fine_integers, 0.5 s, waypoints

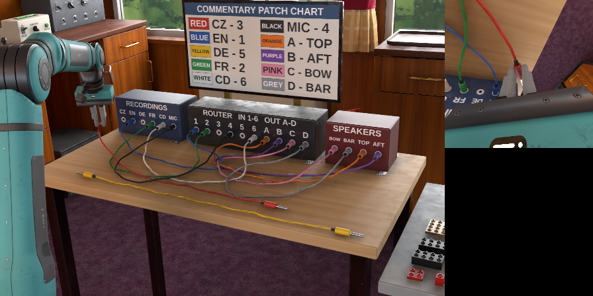R 628 546 79, 16 15 -98, -69 72 0, 12. Camera -293 -977 648, 64 68 -36, 71 -70 -5
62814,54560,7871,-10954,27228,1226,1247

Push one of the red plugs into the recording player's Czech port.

67971,56388,5976,-4939,28752,510,0
